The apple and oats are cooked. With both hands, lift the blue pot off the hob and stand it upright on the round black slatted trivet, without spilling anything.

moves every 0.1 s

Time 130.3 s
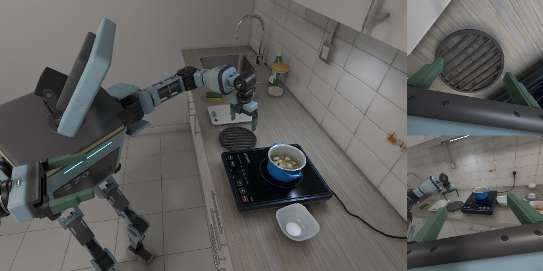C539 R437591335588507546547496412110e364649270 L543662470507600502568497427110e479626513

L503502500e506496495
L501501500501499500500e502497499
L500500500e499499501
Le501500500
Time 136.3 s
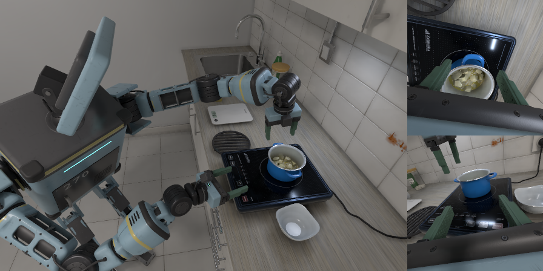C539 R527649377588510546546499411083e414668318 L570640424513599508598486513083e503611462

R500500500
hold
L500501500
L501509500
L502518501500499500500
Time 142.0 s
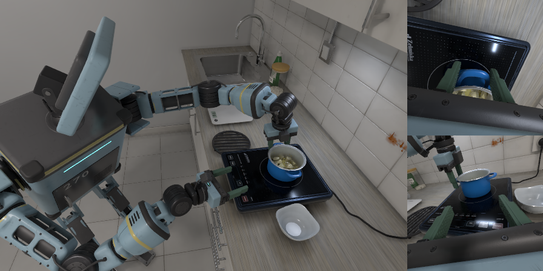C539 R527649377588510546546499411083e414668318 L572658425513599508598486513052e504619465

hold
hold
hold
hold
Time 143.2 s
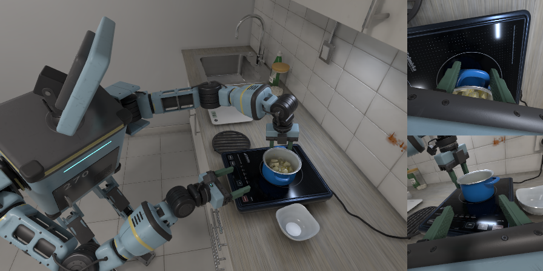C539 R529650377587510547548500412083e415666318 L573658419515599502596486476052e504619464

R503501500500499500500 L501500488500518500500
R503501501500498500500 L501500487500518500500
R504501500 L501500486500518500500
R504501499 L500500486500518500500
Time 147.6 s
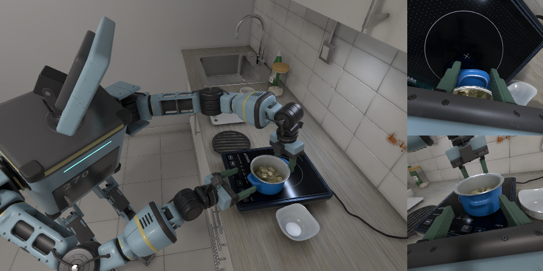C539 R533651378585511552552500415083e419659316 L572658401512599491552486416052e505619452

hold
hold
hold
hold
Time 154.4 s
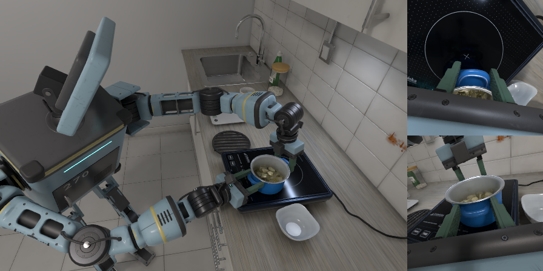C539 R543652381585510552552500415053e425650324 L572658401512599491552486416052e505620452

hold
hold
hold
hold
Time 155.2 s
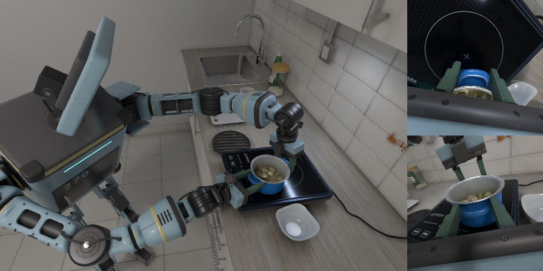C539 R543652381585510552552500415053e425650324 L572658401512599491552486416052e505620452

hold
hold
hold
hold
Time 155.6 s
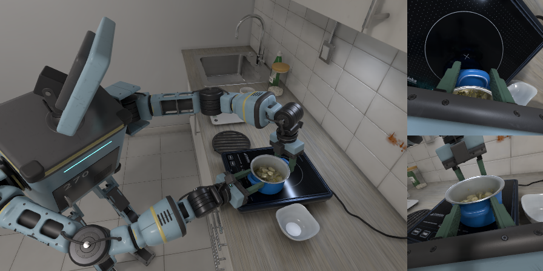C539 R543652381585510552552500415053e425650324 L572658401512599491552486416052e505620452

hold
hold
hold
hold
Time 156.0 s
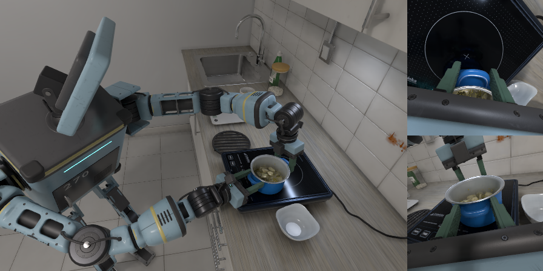C539 R543652381585510552552500415053e425650324 L572658401512599491552486416052e505620452

hold
hold
hold
hold
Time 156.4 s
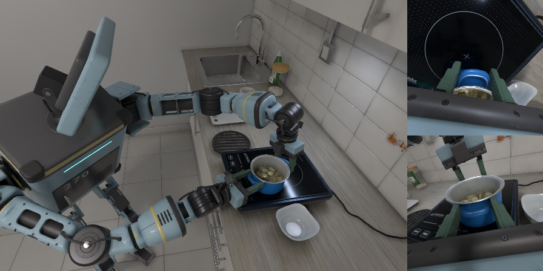C539 R543652381585510552552500415053e425650324 L572658401512599491552486416052e505620452

hold
hold
hold
hold
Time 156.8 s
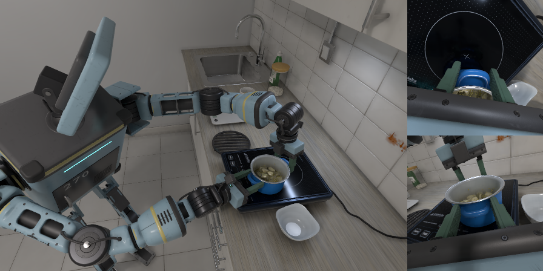C539 R543652381585510552552500415053e425650324 L572658401512599491552486416052e505620452

hold
hold
hold
hold
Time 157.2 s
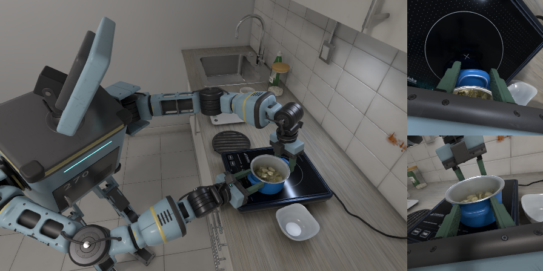C539 R543652381585510552552500415053e425650324 L572658401512599491552486416052e505620452

hold
hold
hold
hold
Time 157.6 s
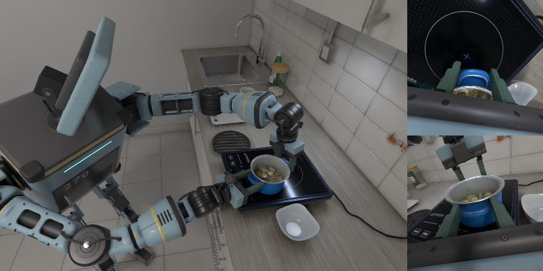C539 R543652381585510552552500415053e425650324 L572658401512599491552486416052e505620452

hold
hold
hold
hold
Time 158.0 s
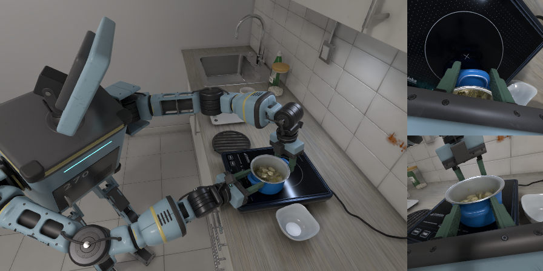C539 R543652381585510552552500415053e425650324 L572658401512599491552486416052e505620452

hold
hold
hold
hold
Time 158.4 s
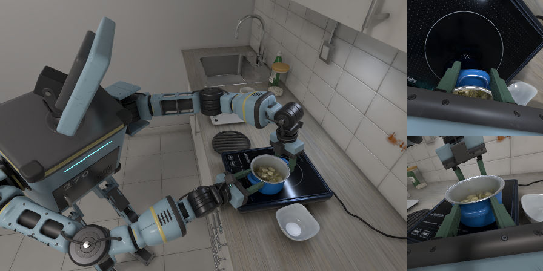C539 R543652381585510552552500415053e425650324 L572658401512599491552486416052e505620452

hold
hold
hold
hold
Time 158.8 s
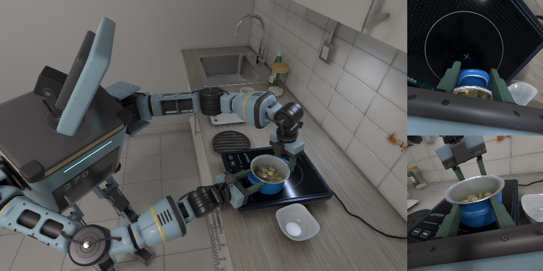C539 R543652381585510552552500415053e425650324 L572658401512599491552486416052e505620452

hold
hold
hold
L500500499
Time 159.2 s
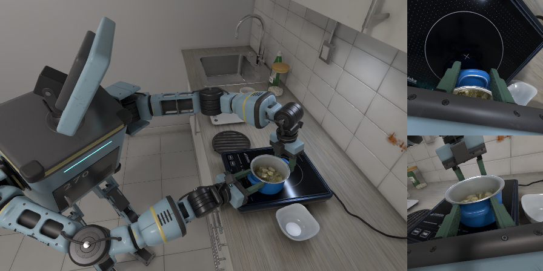C539 R543652381585510552552500415053e425650324 L572658401512599491552486416052e505620452

hold
hold
hold
hold
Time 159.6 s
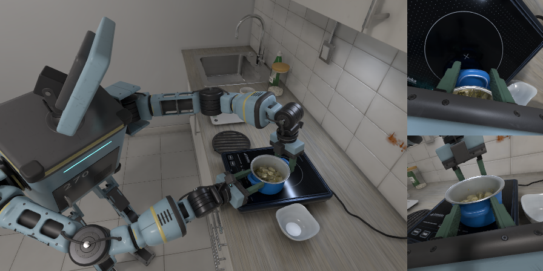C539 R543652381585510552552500415053e425650324 L572658401512599491552486416052e505619452

hold
hold
hold
hold
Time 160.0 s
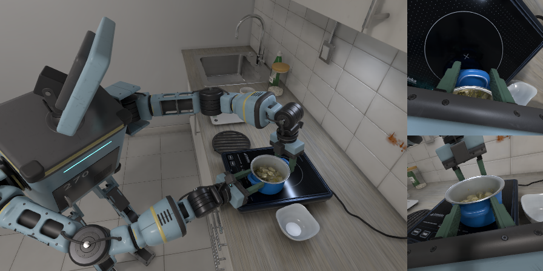C539 R543652381585511552552500415053e425650324 L572658401512599491552486416052e505619452

R499494501 L499494500
R499488502 L498488501
R497481505500499500500 L496481505500499500500e498489506
R493480510500498500500 L491479511500498500500e499489514
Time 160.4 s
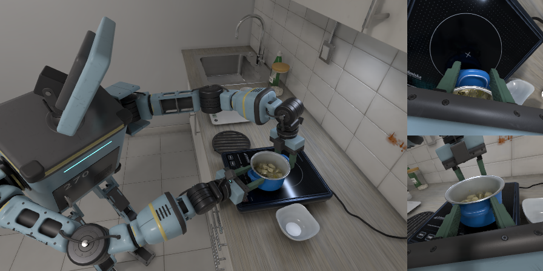C539 R542647382584511553553500415053e425647323 L571653402512599491553486416052e505617452

R488483517500496499500 L485482520500496500500e498494529
R483489524500495499500 L480488528500495500500e497499540
R480493530500494500500 L476493535500494501500e494502546
R479494533500493500500 L474494538499493501500e490503549
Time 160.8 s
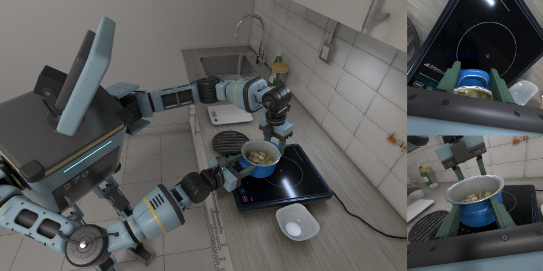C539 R535643392580511559559500419053e425646322 L562649415513599493559486420052e503616468

R478497533500493499500 L473497539499493501500
R477499533501493499500 L473498539500494501500
R477500533501493500500 L473499539500494501500
R478501533500493500500 L473500539500493501500
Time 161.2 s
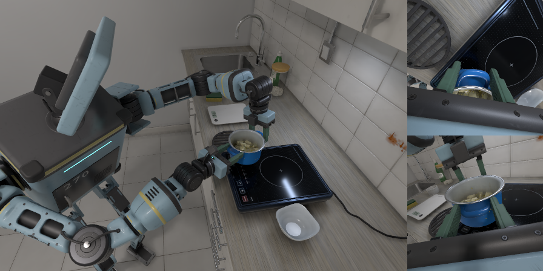C539 R525643407574511567567500426053e425650324 L551648432514599493567486427052e497619488

R478502533500493500500 L473501539500493500500
R478502533500493500500e501504507 L473502538500493500500
R478503532500493500500e501503508 L473502538500494501500
R478503532500493499500e501504510 L474502538500494501500
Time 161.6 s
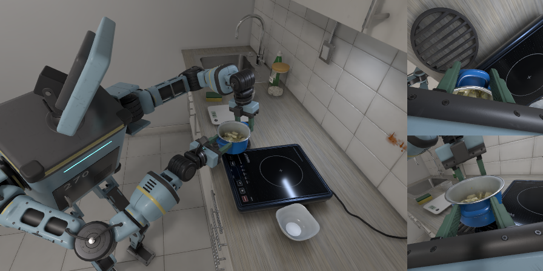C539 R516644421567511574574500433053e425652328 L539650448514599495574486434052e487622505

R479504531500493499500e501504510 L475503536500494500500
R481506528500494500500e501504509 L477505533501494500500
R484507523500495500500e501503508 L481506527501495501500
R487508518500496500500 L485507521500496501500
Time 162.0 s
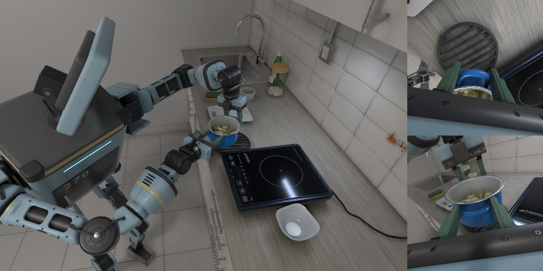C539 R509647432561510579579500439053e426654332 L530652461515599496579486440052e475625516

R491510511 L491510514
R495510506 L496510507
R498506501500499500500 L499506502
R499502499 L500502500
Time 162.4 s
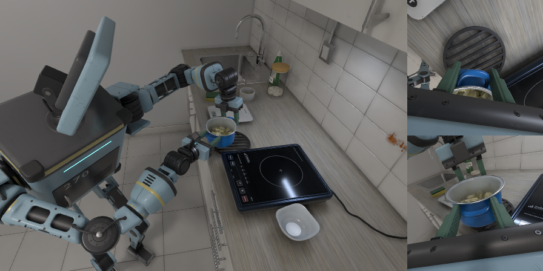C539 R508650435559510580580501440053e425657334 L528656464515599496580486441052e470626520

hold
hold
hold
hold
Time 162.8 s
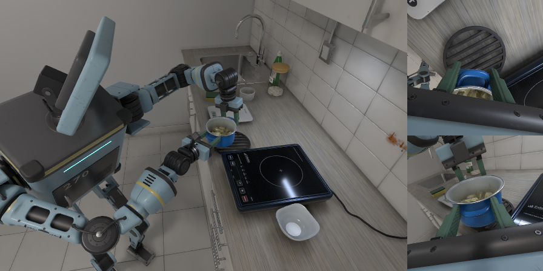C539 R508650435559510580580501440053e425657334 L528656464514599496580486441052e470626520

hold
hold
hold
hold
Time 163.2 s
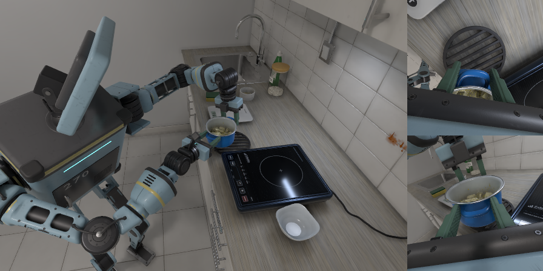C539 R508650435559510580580501440053e425657334 L528656464514599496580486441052e470626520

hold
hold
hold
hold
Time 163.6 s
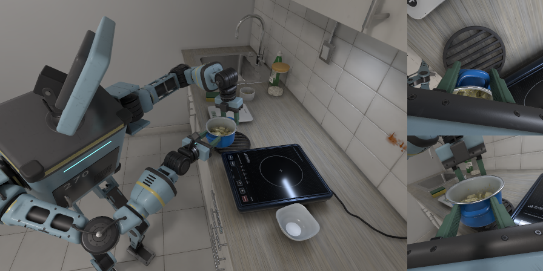C539 R508650435559510580580501440053e425657334 L528656464514599496580486441052e470626520

hold
hold
hold
hold
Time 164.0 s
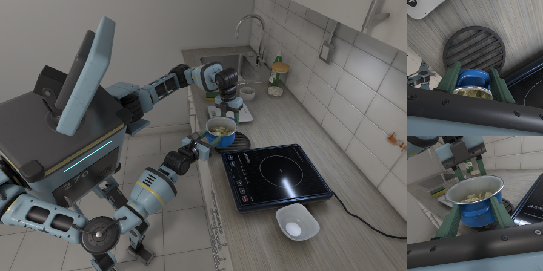C539 R508650434559510580580501440053e425657334 L528656464514599496580486441052e470626520

hold
hold
hold
hold
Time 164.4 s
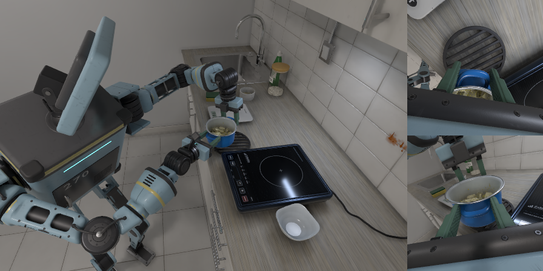C539 R508650434559510580580501440053e425657334 L528656464514599496580486441052e470626520

hold
hold
hold
hold
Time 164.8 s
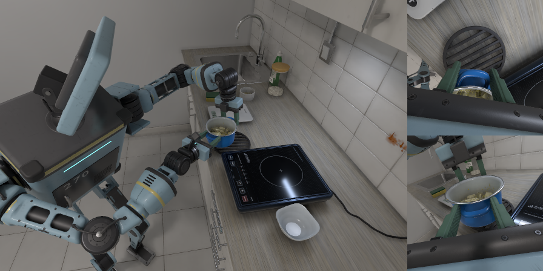C539 R508650434559510580580501440053e425657334 L528656464514599496580486441052e470626520

hold
hold
hold
hold
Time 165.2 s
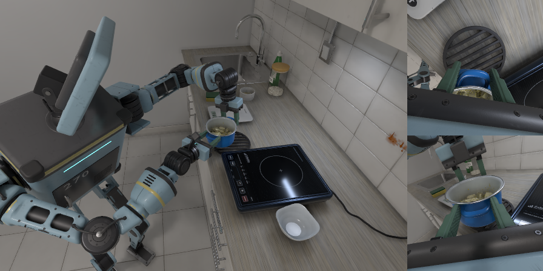C539 R508650434559510580580501440053e425657334 L528656464514599496580486441052e470626520

hold
hold
hold
hold
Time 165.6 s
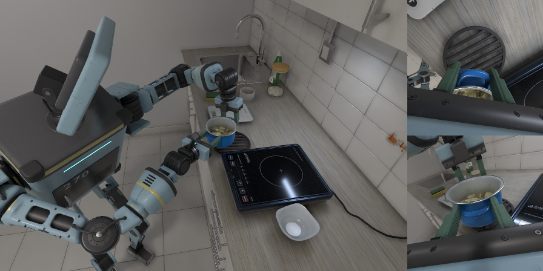C539 R508650434559510580580501440053e425657334 L528656464514599496580486441052e470626520

hold
hold
hold
hold
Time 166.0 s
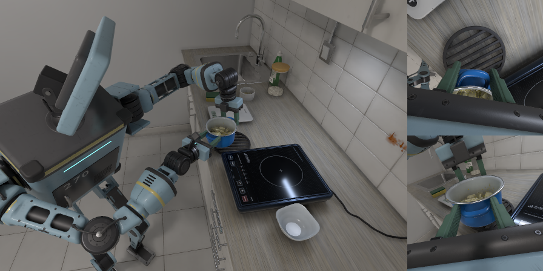C539 R508650434559510580580501440053e425657334 L528656464514599496580486441052e470626520

hold
hold
hold
hold
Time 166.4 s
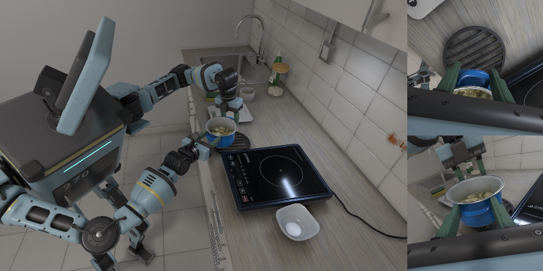C539 R508650434559510580580501440053e425657334 L528656464514599496580486441052e470626520

hold
hold
hold
R499507500 L500507501
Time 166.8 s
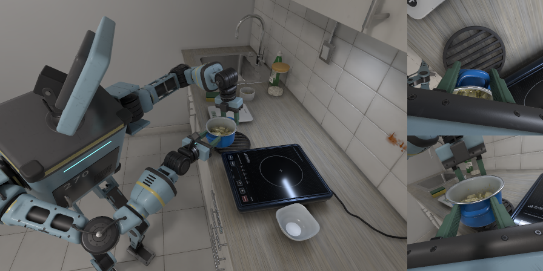C539 R508651434560510580580501440053e425657334 L528656464515599496580486441052e470626520

R499516500 L500516501
R499521499 L500521500
R499520499 L500520500
R499517499 L500517500
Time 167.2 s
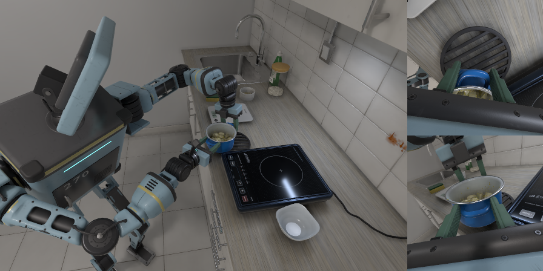C539 R508659435559510580580501440053e424660334 L528665464515599496580486441052e469626521

R499514499 L500513501
R499510499 L500510500
R499508499 L500507500
L500503500
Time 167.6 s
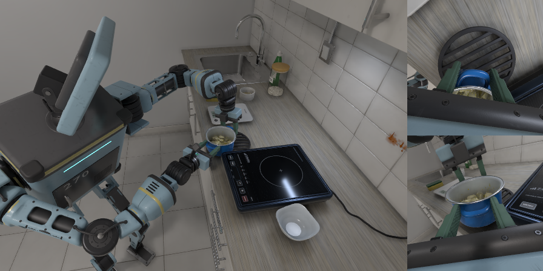C539 R508663434560510580580500440053e424661334 L528669464515599496580486441052e468627521

hold
hold
hold
hold
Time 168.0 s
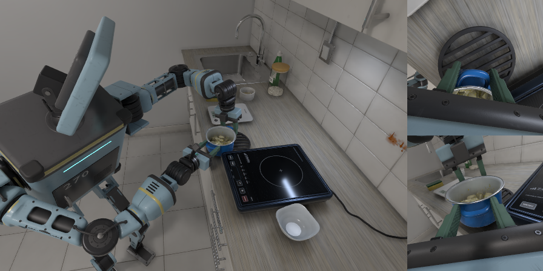C539 R508663434559510580580500440053e424661334 L528669464515599496580486441052e468627521

hold
hold
hold
hold
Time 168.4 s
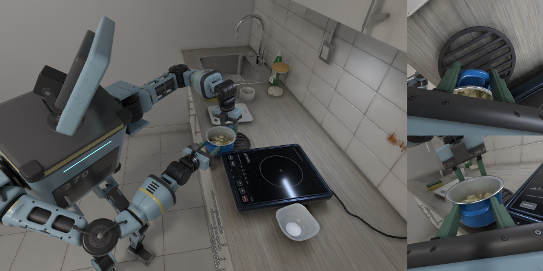C539 R508663434559510580580500440053e424661334 L528669464515599496580486441052e468627522

hold
hold
hold
hold
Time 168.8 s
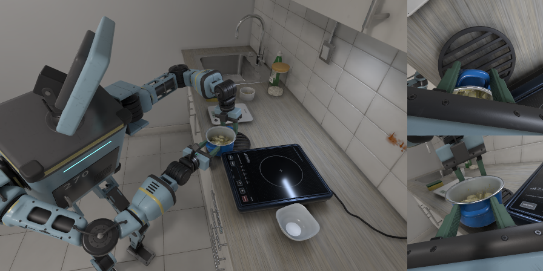C539 R508663434559510580580500440053e424661334 L528669464515599496580486441052e468627522

hold
hold
hold
hold
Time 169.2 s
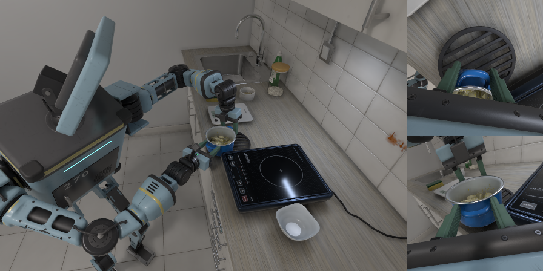C539 R508663434559510580580500440053e424661334 L528669464515599496580486441052e468627522

hold
hold
hold
hold
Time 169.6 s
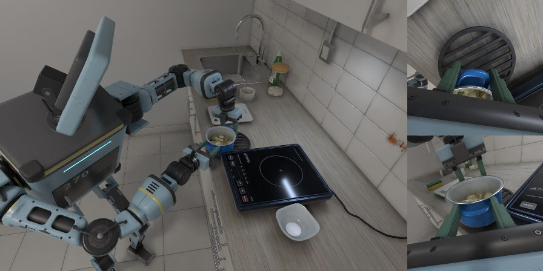C539 R508663434559510580580500440053e424661334 L528669464515599496580486441052e468627522

hold
hold
hold
hold
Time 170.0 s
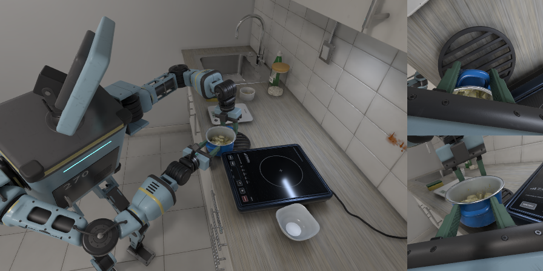C539 R508663434559510580580500440053e424661334 L528669464515599496580486441052e468627522

hold
hold
hold
hold
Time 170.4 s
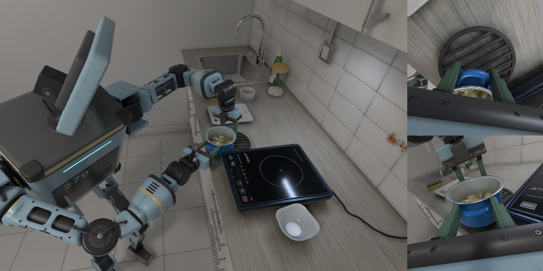C539 R508663434559510580580500440053e424661334 L528669464515599496580486441052e468627522

hold
hold
hold
hold
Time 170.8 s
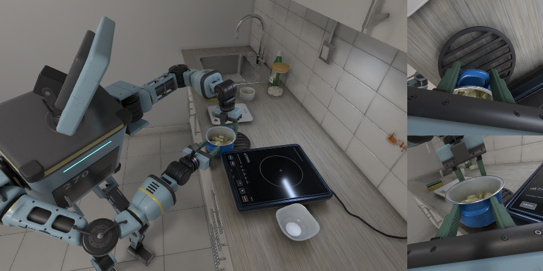C539 R508663434559510580580500440053e424661334 L528669464515599496580486441052e468627522

hold
hold
hold
hold
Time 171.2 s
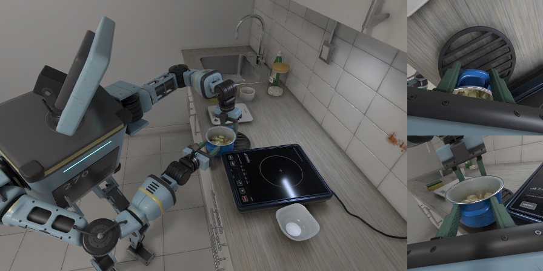C539 R508663434559510580580500440053e424661334 L528669464515599496580486441052e468627522

hold
hold
hold
hold
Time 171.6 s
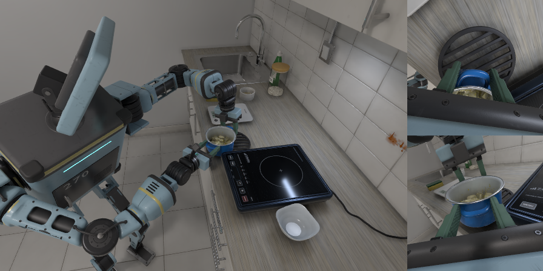C539 R508663434559510580580500440053e424661334 L528669464515599496580486441052e468627521

hold
hold
R499501500499500500529
hold
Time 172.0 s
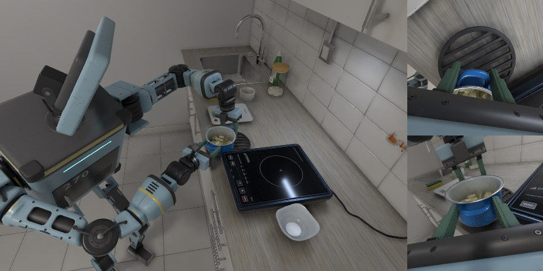C539 R507663435560510580580500440069e423661334 L528669464515599496579486441052e468627522

hold
hold
hold
hold
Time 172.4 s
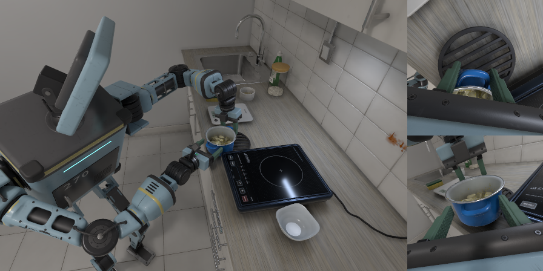C539 R507663434559511580580500440082e423661334 L528669464515599496579486441052e468627522

R498500497 L502500501
R495499493 L505499503
R492498488 L509499504501501500500
R488496485 L512499505500503500500
